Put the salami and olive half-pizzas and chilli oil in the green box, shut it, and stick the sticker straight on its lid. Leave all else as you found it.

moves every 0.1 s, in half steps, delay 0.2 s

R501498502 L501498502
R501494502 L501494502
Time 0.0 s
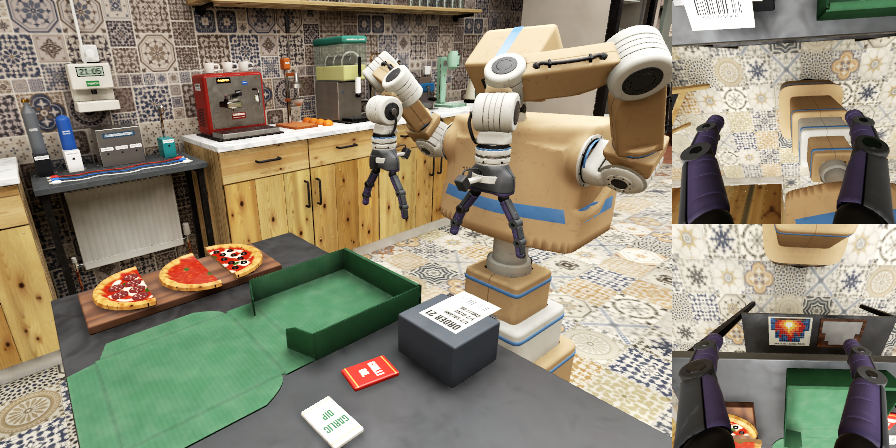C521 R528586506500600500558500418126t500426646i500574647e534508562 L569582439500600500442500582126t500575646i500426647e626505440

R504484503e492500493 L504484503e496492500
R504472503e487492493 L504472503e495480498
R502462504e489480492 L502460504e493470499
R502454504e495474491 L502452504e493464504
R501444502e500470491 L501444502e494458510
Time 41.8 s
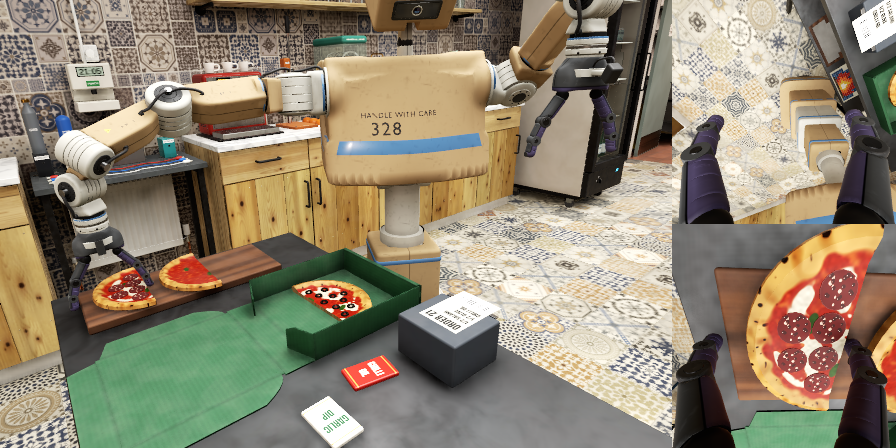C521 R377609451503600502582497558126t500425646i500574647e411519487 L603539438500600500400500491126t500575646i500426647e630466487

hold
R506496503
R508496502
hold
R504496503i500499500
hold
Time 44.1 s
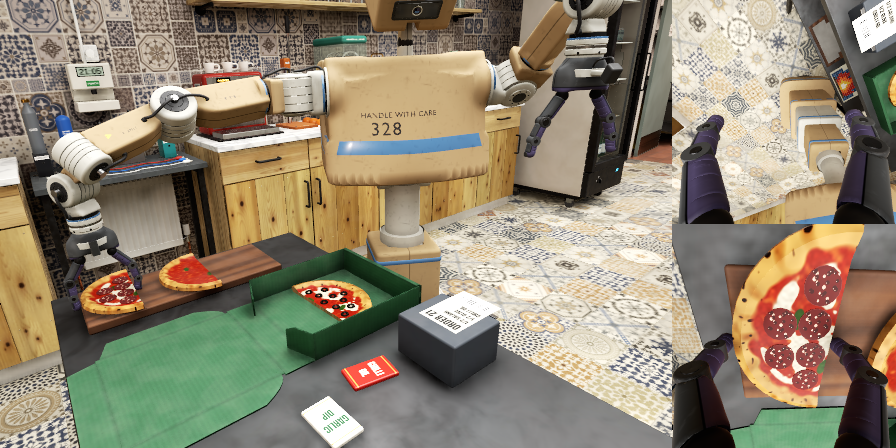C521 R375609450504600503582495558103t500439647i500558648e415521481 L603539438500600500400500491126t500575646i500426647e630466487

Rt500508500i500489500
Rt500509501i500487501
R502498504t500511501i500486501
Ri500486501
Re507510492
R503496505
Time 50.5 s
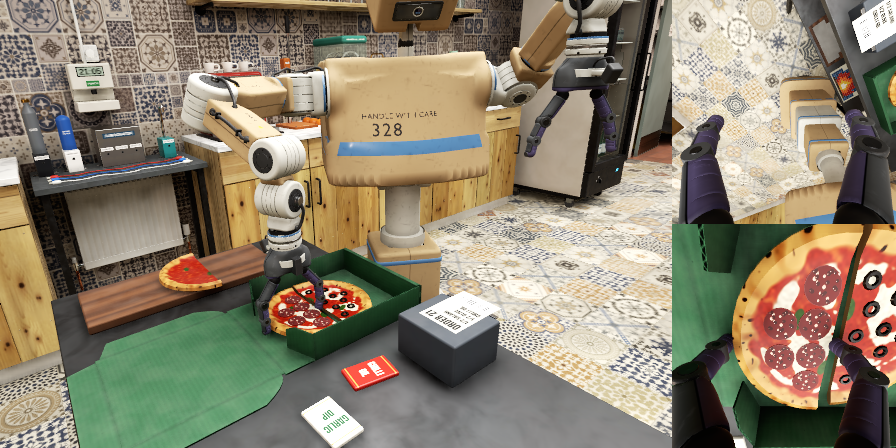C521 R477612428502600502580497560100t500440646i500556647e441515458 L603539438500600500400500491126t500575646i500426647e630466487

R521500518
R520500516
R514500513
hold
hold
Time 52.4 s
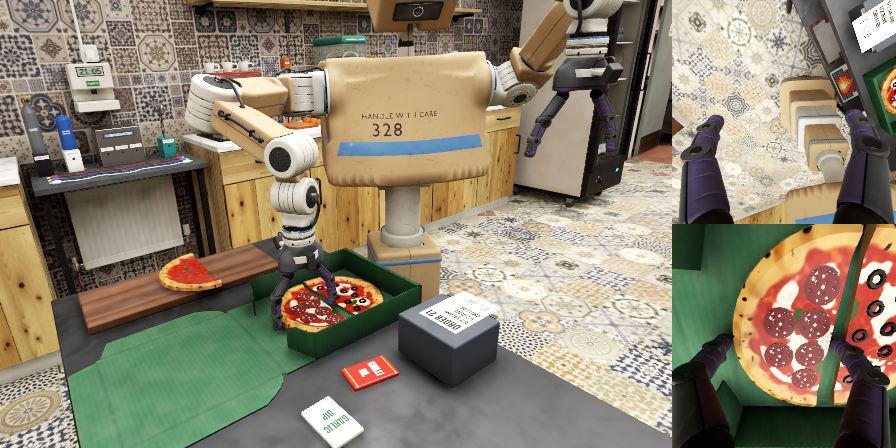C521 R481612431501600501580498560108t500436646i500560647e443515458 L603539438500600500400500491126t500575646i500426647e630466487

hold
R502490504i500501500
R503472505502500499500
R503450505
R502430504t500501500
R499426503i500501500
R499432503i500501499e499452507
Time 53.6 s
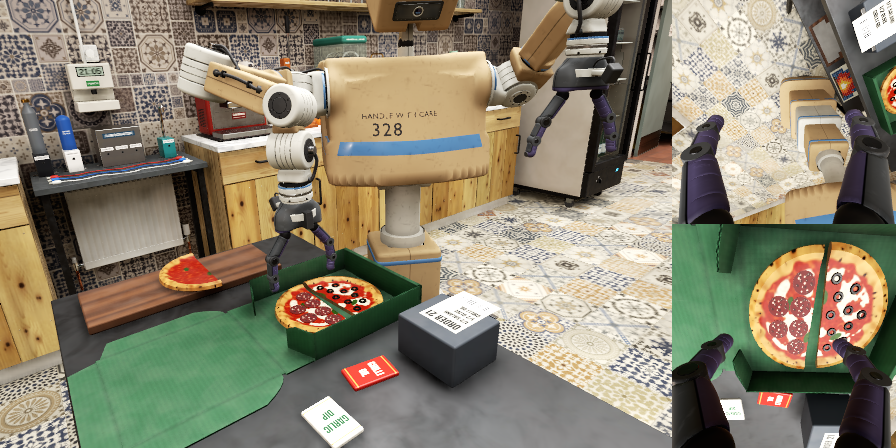C521 R482592431502600502580497559108t500437646i500562647e441502460 L603539438500600500400500491126t500575646i500426647e630466487

B500500499
B502502493
B504505484
R503498501 B506508475
B509511466
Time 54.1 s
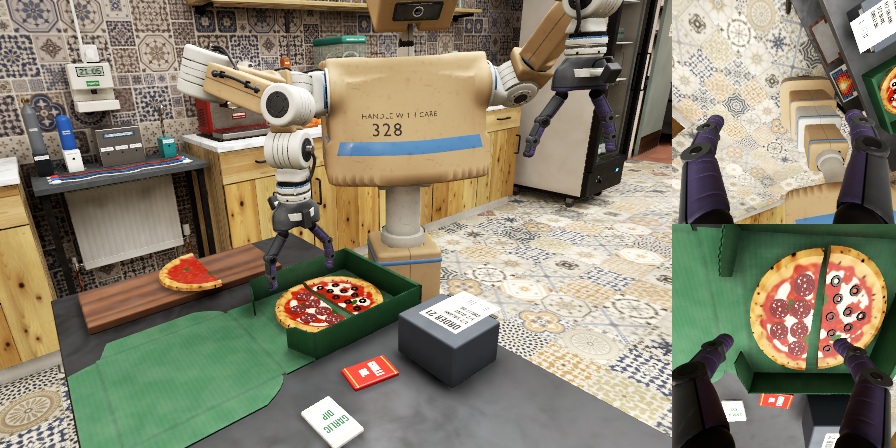C521 R480592432502600502582497557109t500437646i500562646e440502462 L602539436500600500400500493126t500575646i500426647e630466484

B512513458
B513515451
B515518443
B517520437
B519521430
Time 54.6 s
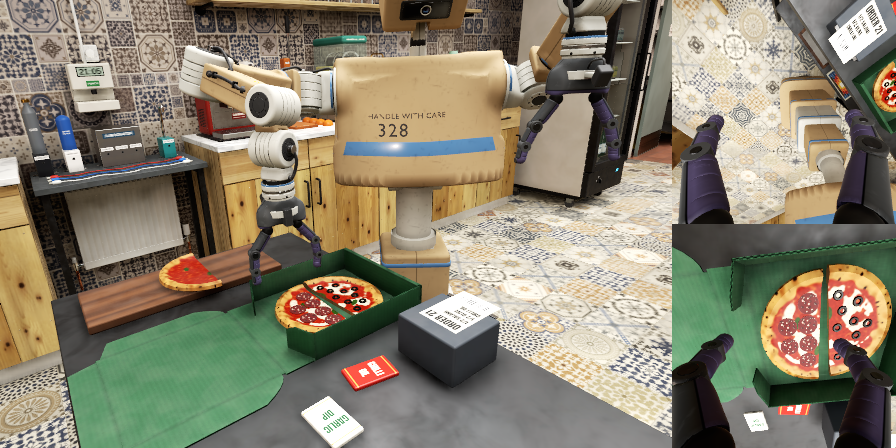C521 R471593438502600501590497543109t500437646i500562646e437502475 L592539421500600500401500510126t500575646i500426647e628466464

B521522426
B522523422
B521524422
B522524421
B522524421
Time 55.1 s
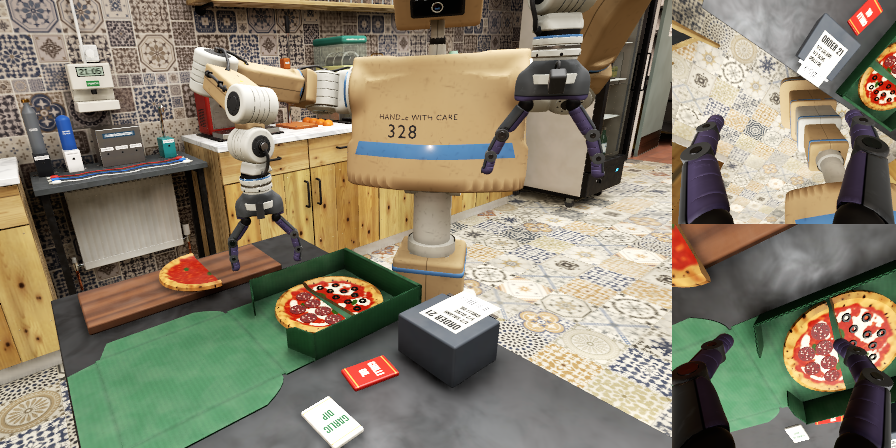C521 R459593452503600501599497515109t500437646i500562646e437502496 L570539401500600500407500538126t500575646i500426647e616466432

B522524421
B521523423
B520522426
B518520433
B517519439
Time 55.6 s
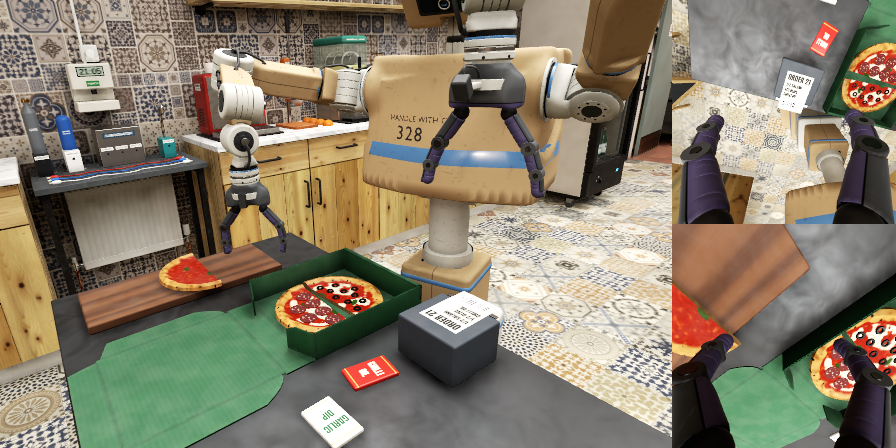C521 R451592468503600500599497486109t500437646i500562646e443502518 L542539388500600500423500563126t500575646i500426647e596466404

B515517446
B513515452
B510512460
B508510468
B506508477
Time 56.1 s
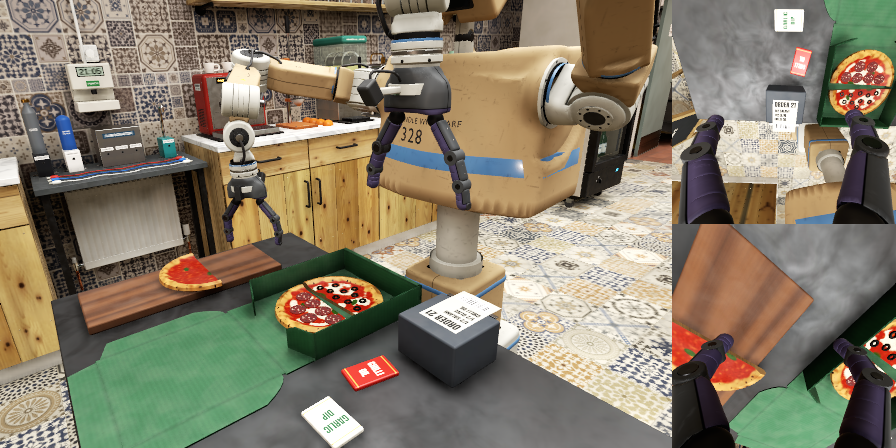C521 R449592481503600499594497466109t500437646i500562646e451502531 L522539384500600500437500577126t500575646i500426647e578466389

B504504487
hold
hold
hold
hold
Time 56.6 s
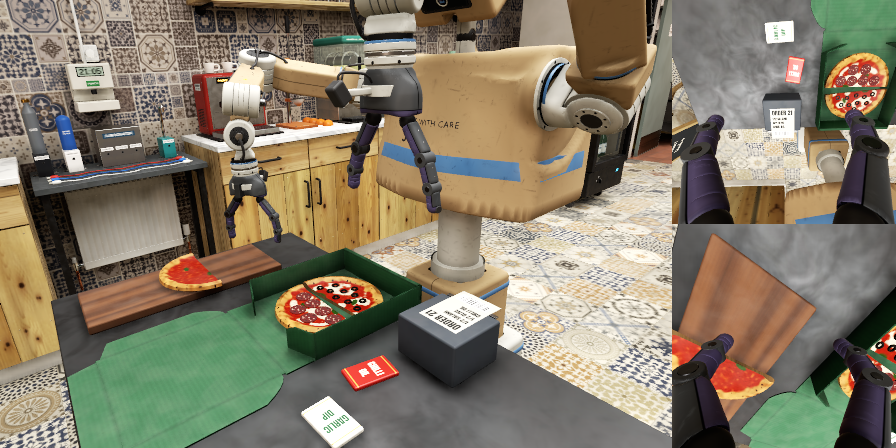C521 R449592484503600499592497462109t500437646i500562646e453502534 L517539383500600500441500580126t500575646i500426647e573466386

hold
L501524502500466500500t500498500i500502500e494506497
L497548504500432500500t500488500i500512500e492516489
L497560506500418500500t500488500i500512500e484532479
L495562507501414502500t500489500i500511500e483534477
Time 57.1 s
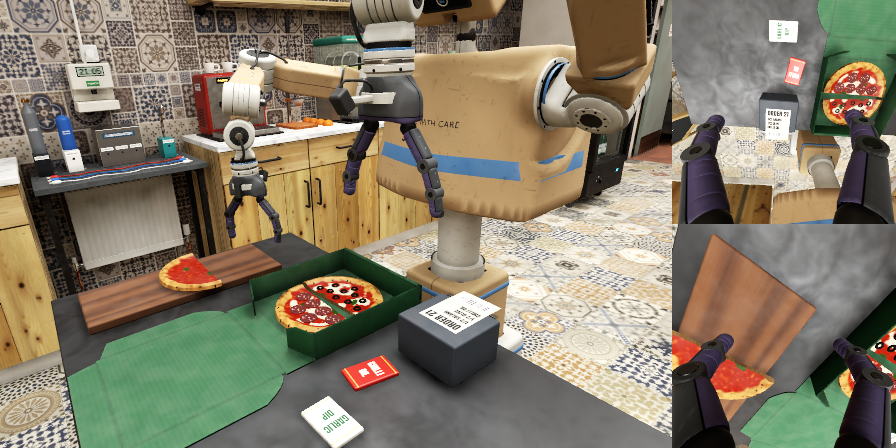C521 R449592484503600499592497462109t500437646i500562646e453502533 L516545384500600500422500562125t500571646i500429647e572468384

L496562505501412502500t500493500i500511500e481536478
L497562506498410501500t500494500i500511500
L495564507498410501500t500495500i500511500
L495562507501412502500t500494500i500511500
L496564505501410502500t500493500i500511500
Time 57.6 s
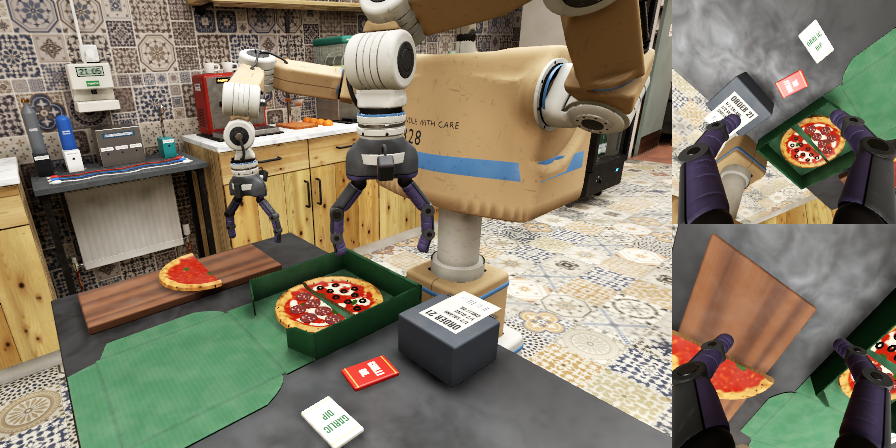C521 R449592484503600499592497462109t500437646i500562646e453502534 L514563385500600500401500483092t500557646i500448647e567479378

L496562505500410500500t500493500i500511500
L495562507498412501500t500492500i500504500
L495564507498410501500t500492500i500504500e478540498
L495564507501410502500t500492500e479540500
L495562507501410502500t500502500i500505500e480550497
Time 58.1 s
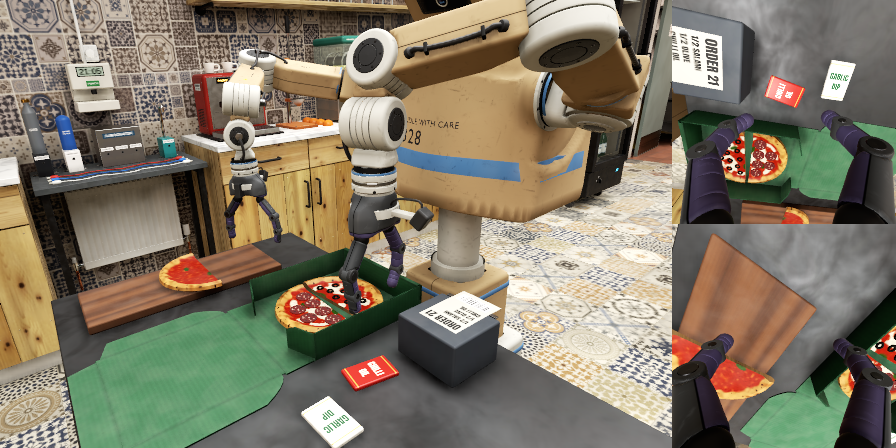C521 R449592484503600499592497462109t500437646i500562646e453502534 L512581387501600500448500415070t500546646i500459647e561493374

L497564506501410502500t500493499i500517497e479556500
L496562505498414501500t500497499i500505499
L496554505498422501500t500486498i500514497
L497542504499436503500t500499500i500491501
L499522503501464502500
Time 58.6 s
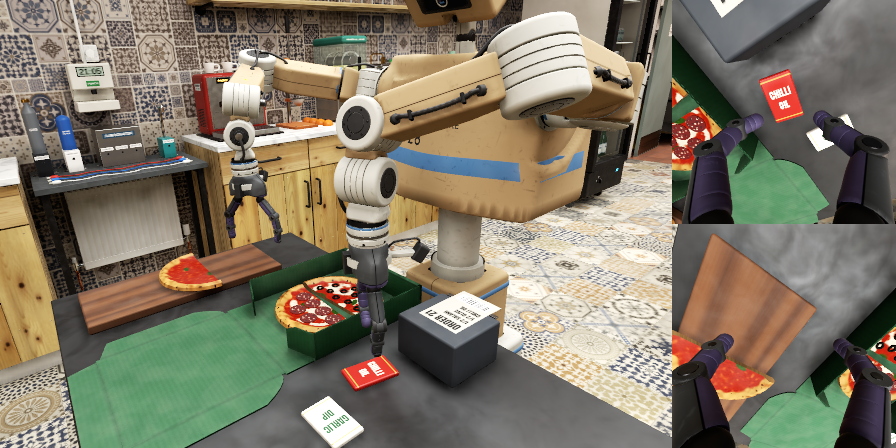C521 R449592484503600499592497462109t500437646i500562646e453502534 L510599388501600500528500404051t500538645i500470645e557507374

L503506501t500505501
hold
hold
L503496501
hold
L503496501
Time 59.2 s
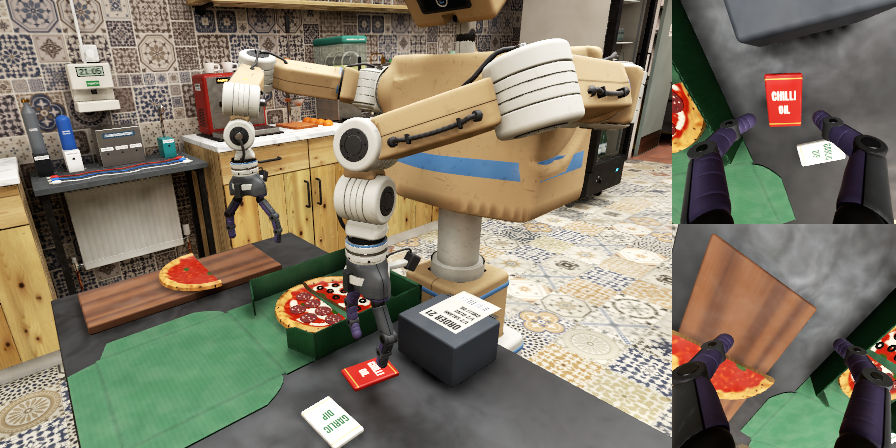C521 R449592484503600499592497462109t500437646i500562646e453502534 L509602389500600500543500410061t500539646i500462646e556510374

L505494502
hold
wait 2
L502518499500498500500
L502538499
L503544501
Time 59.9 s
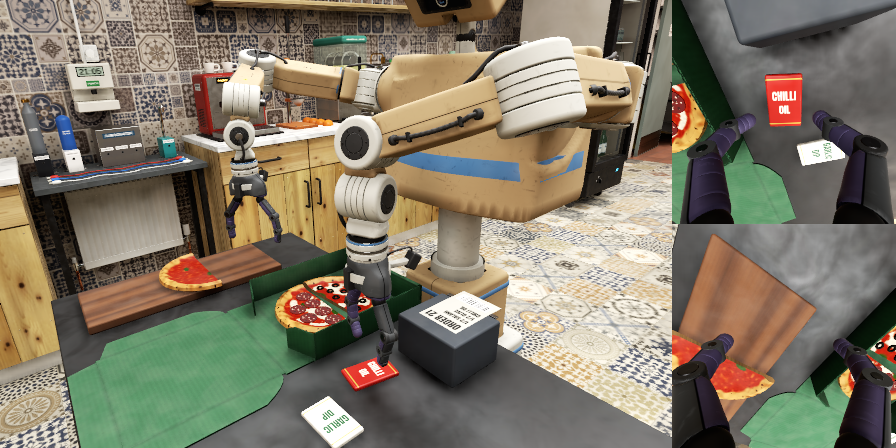C521 R449592484503600499592497462109t500437646i500562646e453502534 L509602389500600500543500410061t500539646i500462646e556511374

L503542501
L503532501
L503520501
L503508501
hold
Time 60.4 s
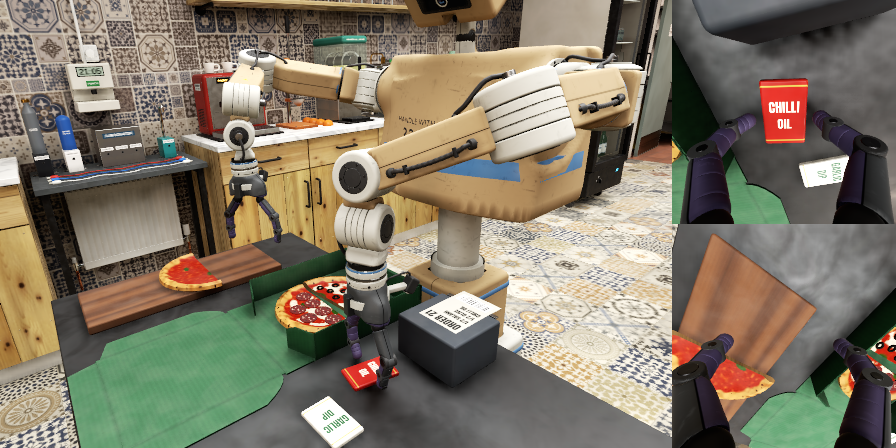C521 R449592484503600499592497462109t500437646i500562646e453502534 L509613389500600500544500410061t500539646i500462646e555517375

L504504500
Li500498501
R502496495500496500500t500506500i500494500 Lt500494500i500506501
R502490470501476502500t500512500i500488500 Lt500488500i500512501
R502484440499454503500i500488500
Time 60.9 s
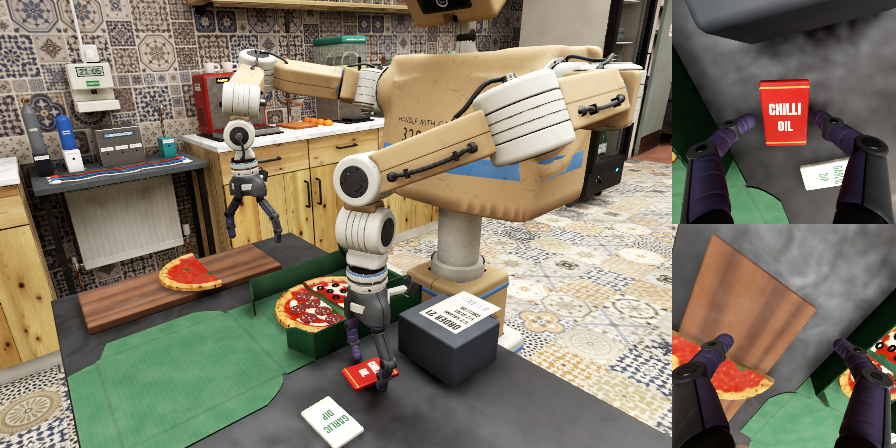C521 R449592484503600499593497463107t500438646i500561646e453502533 L509613389500600500544500410060t500539646i500462646e555518375

R504478418499438503500t500508500i500488500 Lt500488500i500512500
R502476410500432504500t500504500i500488500 Lt500494500i500505500
R502480424499440503500t500504500i500488500 Lt500497499i500506499
R504484444499454503500t500505500i500488500 Lt500495498i500510498
R502490470499476503500t500508500i500488500 Li500511498
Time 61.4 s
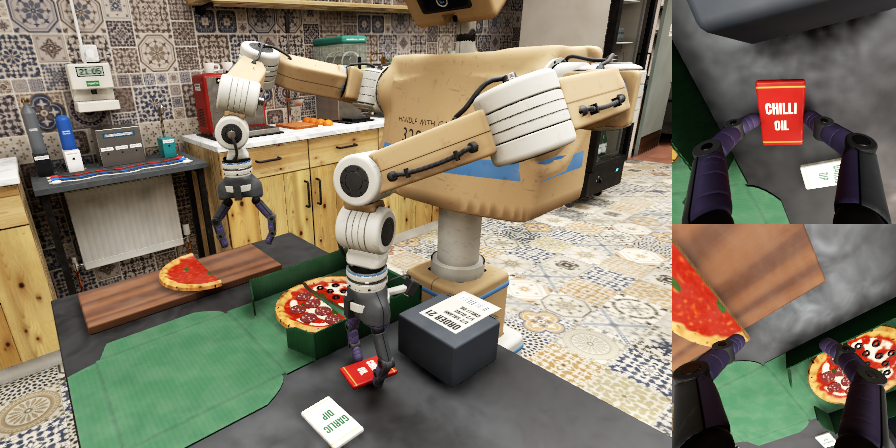C521 R448588463501600500599499516076t500451646i500543646e458498513 L509613389500600501544501410046t500529646i500466647e555517375

Rt500509500i500488500 Li500512498
Rt500508500i500488500
R504498503498500501500t500511500i500488500 Le498522501
Rt500512500i500495500
Rt500512500i500495500 L504500500
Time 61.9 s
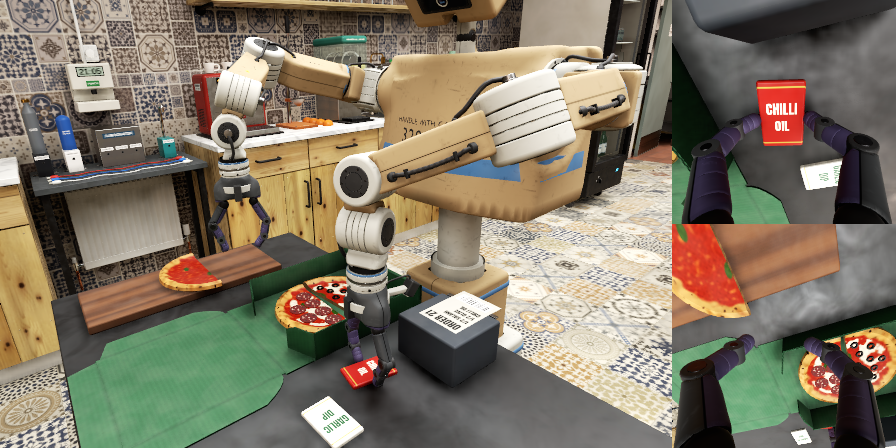C521 R448587459500600500596500527047t500462646i500526647e460498509 L509613389500600500544500410045t500529646i500468646e555519375

Rt500509500i500499500 L504496500
Rt500503499i500492499 L504494500
Rt500505500i500498500 L505490502
Rt500504499i500496499 L504484503
Rt500504500i500502500 L501478502
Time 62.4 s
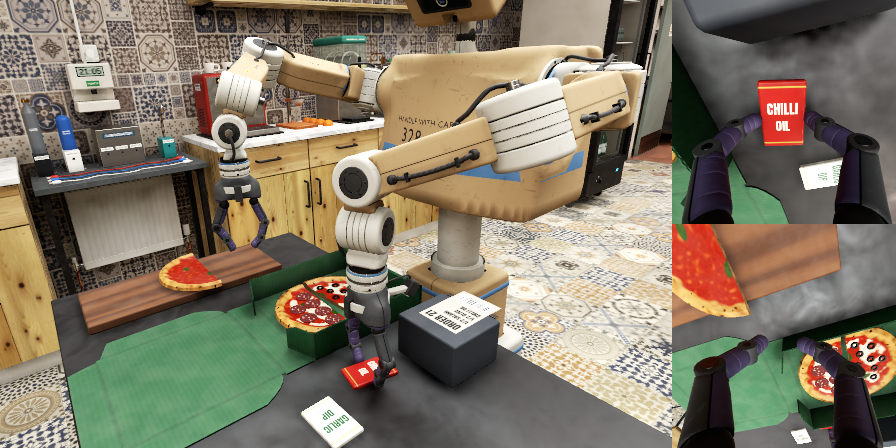C521 R448587459500600500596500527028t500475646i500519646e459497509 L509613389500600500544500410044t500529646i500469646e556519374

L503458501
Ri500502501 L503438501
L501424506
L499418514
L490434540
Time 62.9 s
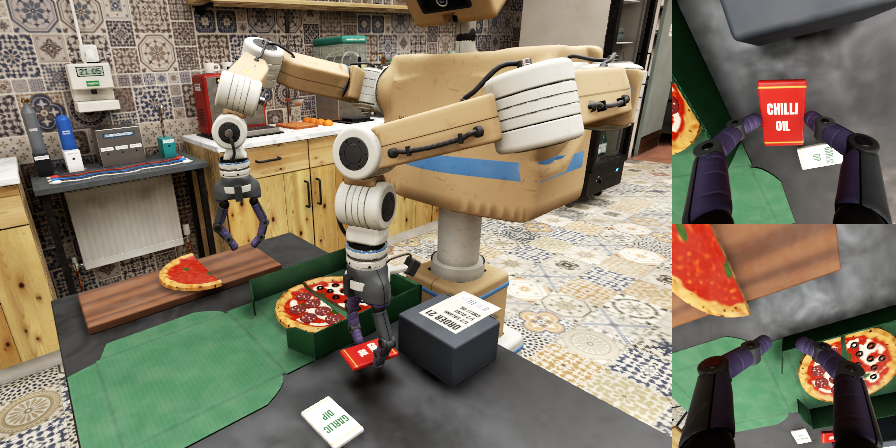C521 R448587459500600500596500527026t500479646i500521647e459497509 L509600389499600500544500410044t500529646i500469646e557511373

L480452568
L472476588
L466492598
R501496502 L467500602
L468500601
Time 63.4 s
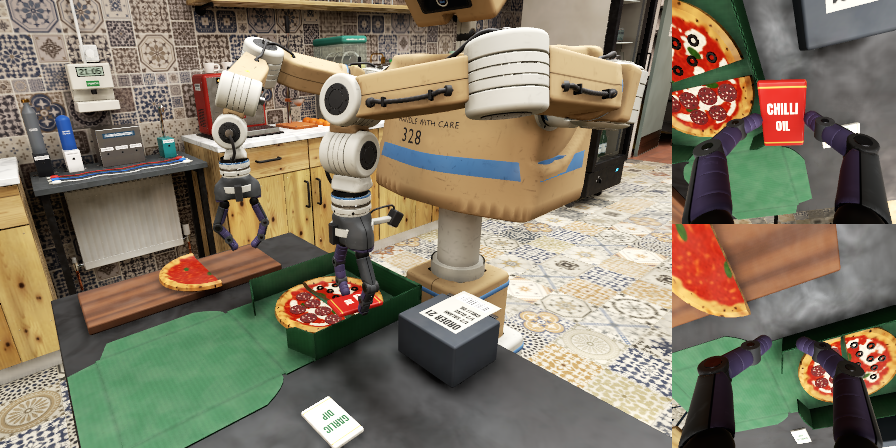C521 R448587459500600500596500527026t500479646i500521647e460497509 L503589407500600500544500410044t500529646i500469646e548506385

L470508596
L475520584t500493499i500508499
L485540556
L493556529
L499564510
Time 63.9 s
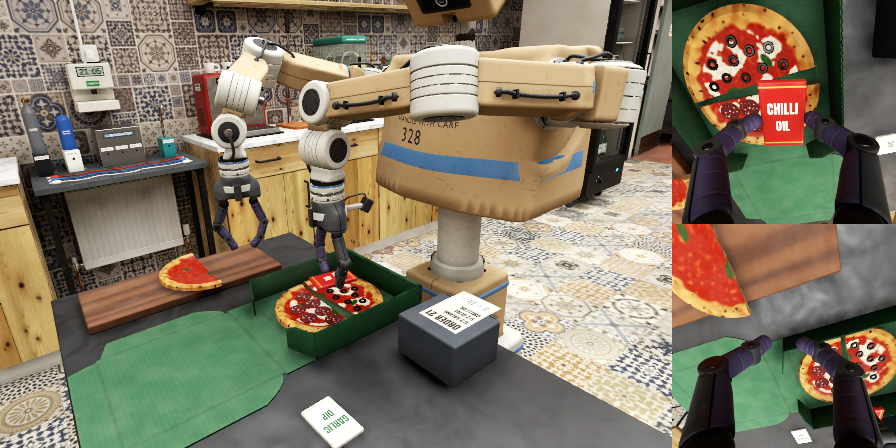C521 R448587460500600500596500527026t500479646i500521647e460497509 L495595431501600500544500410044t500529646i500468646e538511405

L503562501
L504544500
L504530500
L504514500
hold
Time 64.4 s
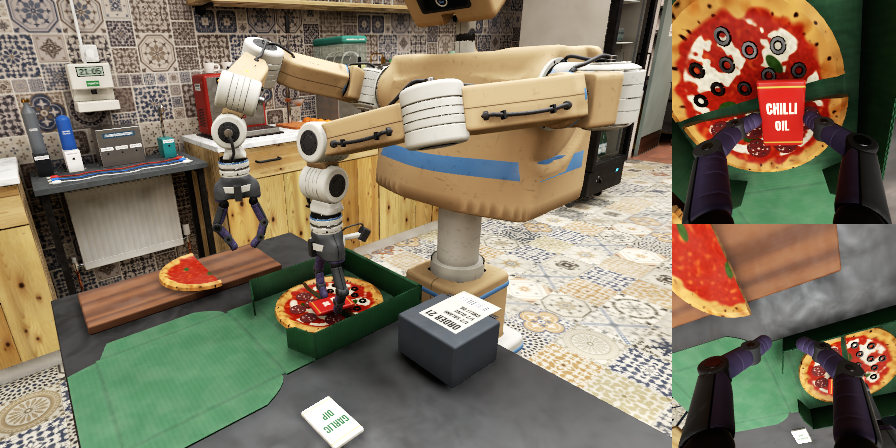C521 R448587459500600500596500527026t500479646i500521647e460497509 L494609432500600500544500410044t500529646i500468647e537520408

L504496498
hold
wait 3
L506498499
hold
hold
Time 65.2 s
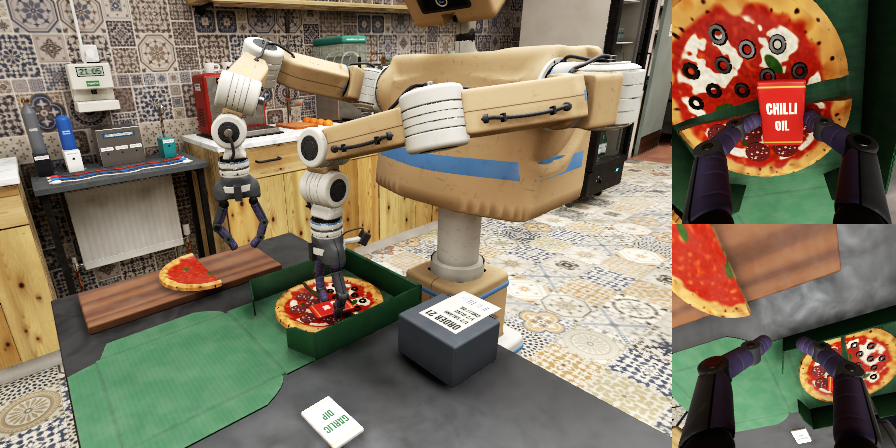C521 R448587459500600500596500527026t500479646i500521647e460497509 L494610432500600500544500410044t500529646i500468647e537521407

hold
R512506471 Lt500497499i500505499
R522514440 Lt500499500i500501500
R529520419 Lt500502500i500498500
R531522410 L504494498t500504500i500496500
